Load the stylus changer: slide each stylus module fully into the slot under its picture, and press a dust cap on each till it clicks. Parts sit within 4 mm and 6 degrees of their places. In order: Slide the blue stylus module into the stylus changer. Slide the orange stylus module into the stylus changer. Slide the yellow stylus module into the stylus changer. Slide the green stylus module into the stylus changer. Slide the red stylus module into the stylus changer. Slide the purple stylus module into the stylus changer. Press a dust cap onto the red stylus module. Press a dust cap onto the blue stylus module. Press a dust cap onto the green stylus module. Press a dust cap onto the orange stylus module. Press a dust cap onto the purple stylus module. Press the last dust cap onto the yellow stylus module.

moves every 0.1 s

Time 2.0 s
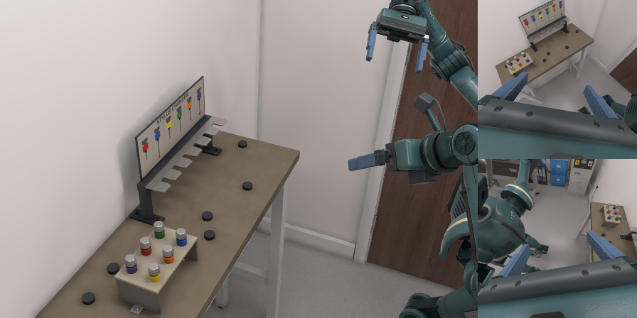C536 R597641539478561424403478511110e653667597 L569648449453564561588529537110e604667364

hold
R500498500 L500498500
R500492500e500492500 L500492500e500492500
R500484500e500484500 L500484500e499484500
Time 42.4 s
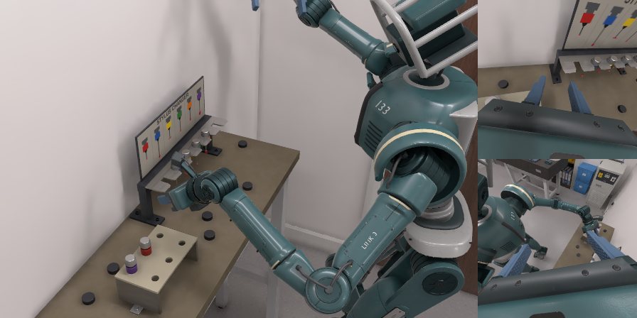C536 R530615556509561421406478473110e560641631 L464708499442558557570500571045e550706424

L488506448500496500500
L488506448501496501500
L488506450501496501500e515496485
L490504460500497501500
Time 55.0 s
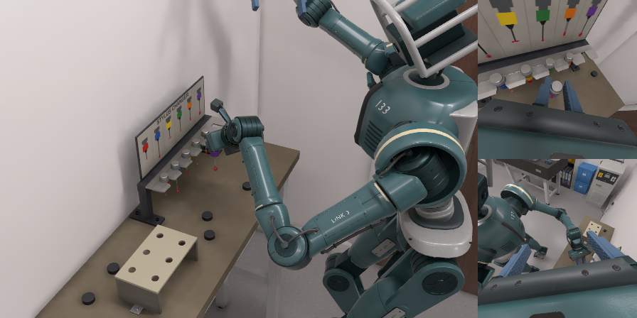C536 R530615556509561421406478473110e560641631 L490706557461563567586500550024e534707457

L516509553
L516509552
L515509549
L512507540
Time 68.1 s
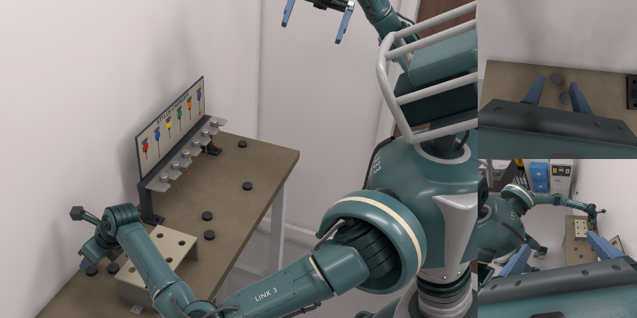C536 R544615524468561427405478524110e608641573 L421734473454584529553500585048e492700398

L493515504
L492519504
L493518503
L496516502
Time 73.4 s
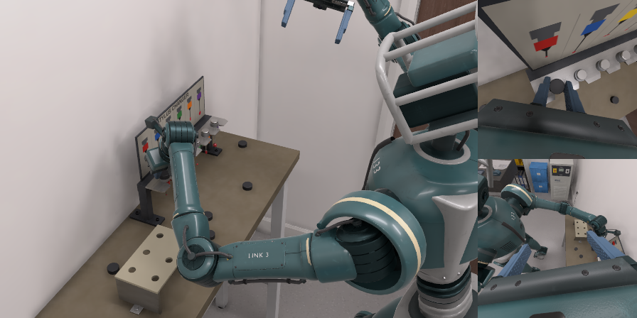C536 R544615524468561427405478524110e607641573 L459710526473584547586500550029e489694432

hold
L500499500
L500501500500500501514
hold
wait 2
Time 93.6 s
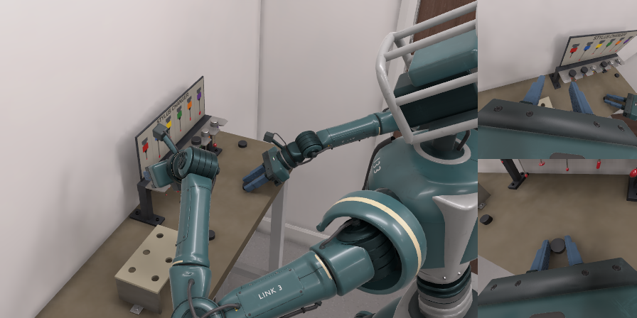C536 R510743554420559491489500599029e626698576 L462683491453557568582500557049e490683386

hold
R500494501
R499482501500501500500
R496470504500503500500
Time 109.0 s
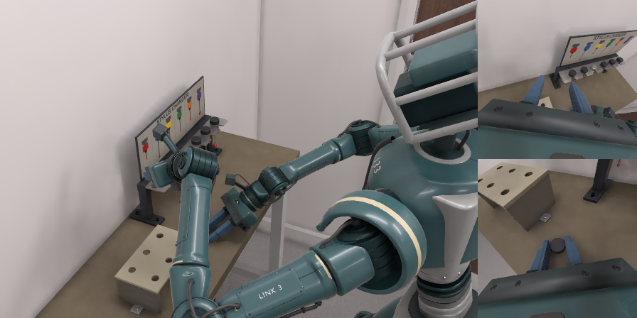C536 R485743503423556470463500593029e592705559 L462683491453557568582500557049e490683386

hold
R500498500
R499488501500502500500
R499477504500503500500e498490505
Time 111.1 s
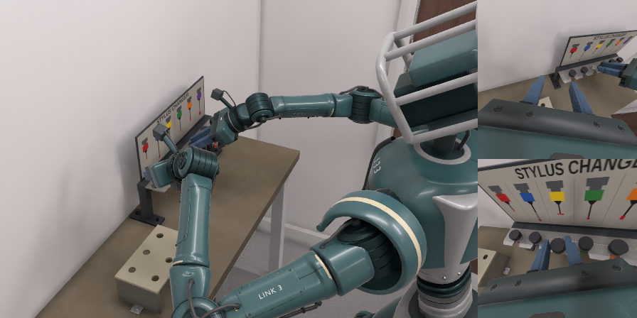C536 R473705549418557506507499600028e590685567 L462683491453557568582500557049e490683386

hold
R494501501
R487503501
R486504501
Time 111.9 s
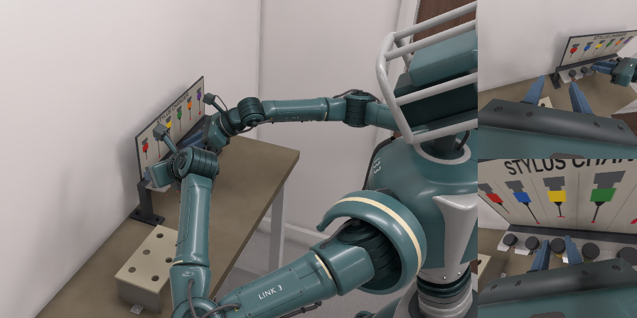C536 R468708550418557506507499600028e586686564 L462683491453557568582500557049e490683386

R500510500
R501512500
R501516500
R501517500
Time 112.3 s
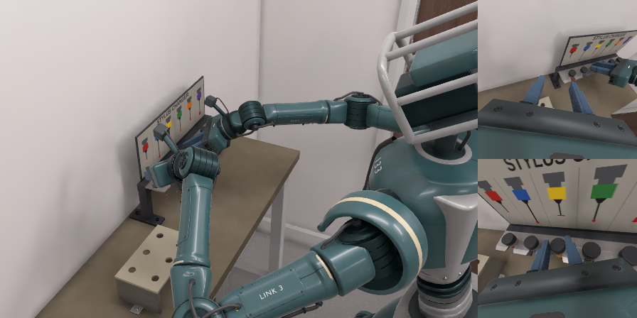C536 R468709550416554506506499600028e587687564 L462683491453557568582500557049e490683386

R501515500
R501510500
R501504500
R501499500
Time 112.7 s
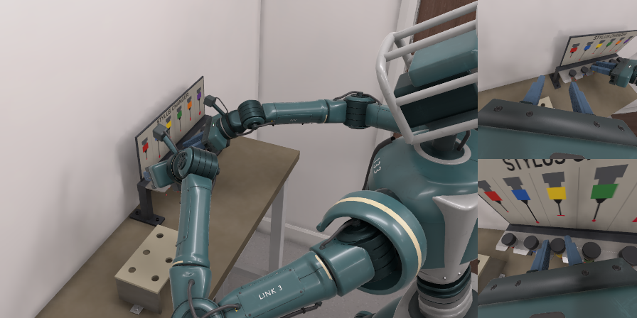C536 R468709550417556506507499600028e587687564 L462683491453557568582500557049e490683386

R501495500
R500494500500500500500
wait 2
R500498500
R500499500500500501514
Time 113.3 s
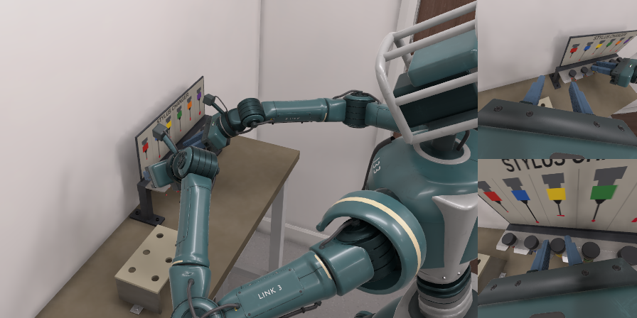C536 R468709550418557506507500600028e586686564 L462683492453557568582500557049e490683386

R500500500
hold
hold
R502501500500500500517
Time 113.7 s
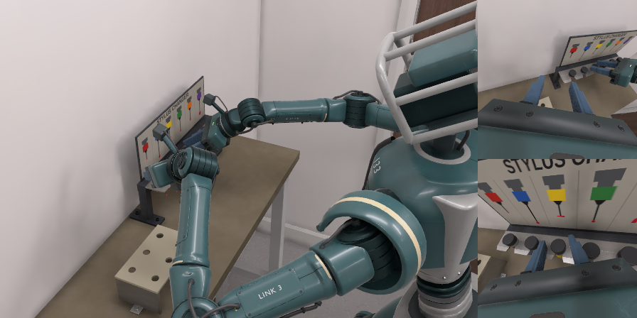C536 R468709550418556506507500600047e586686564 L462683492453557568582500557049e490683386

R508493499
R515483499500500500540
R515471500500500500540
R515465499500500500540e510481511
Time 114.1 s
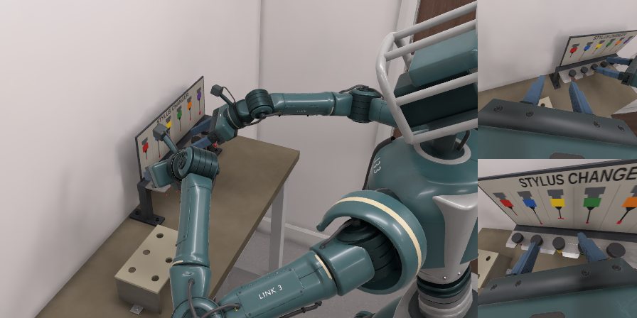C536 R473702550417556506507500600077e590684567 L462683492453557568582500557049e490683386

R526469497500500500533
R539478497
R547488497
R548495497
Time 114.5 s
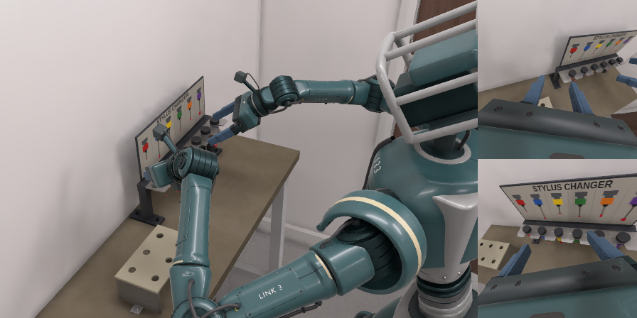C536 R488691548417556506507499600110e600680574 L462683492453557568582500557049e490683386

R539500497
R527501498
R514501499
hold
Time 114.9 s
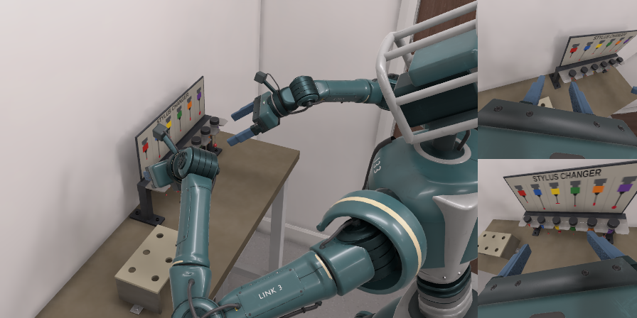C536 R501691548417556506507499600110e611681578 L462683491453557568582500557049e490683386

hold
R500500500
hold
hold
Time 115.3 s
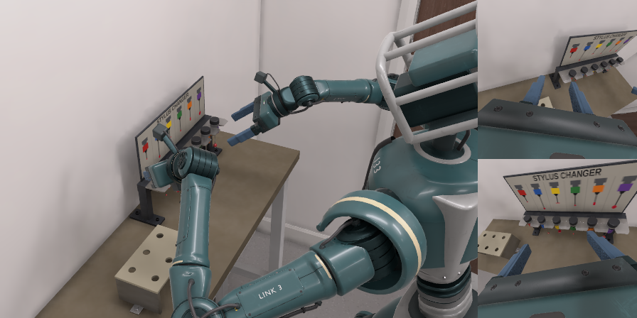C536 R501691548417556506507500600110e611681578 L462683491453557568582500557049e490683386

hold
hold
hold
hold
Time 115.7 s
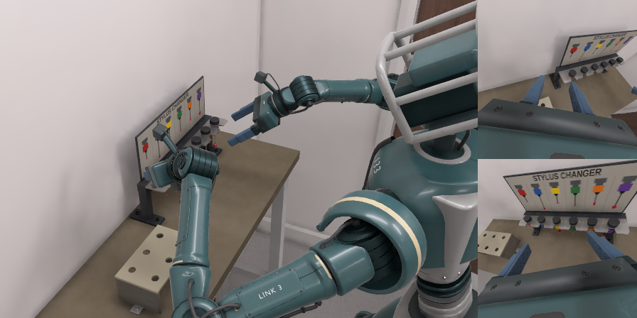C536 R501691548417556506507500600110e611680578 L462683491453557568582500557049e490683386

done
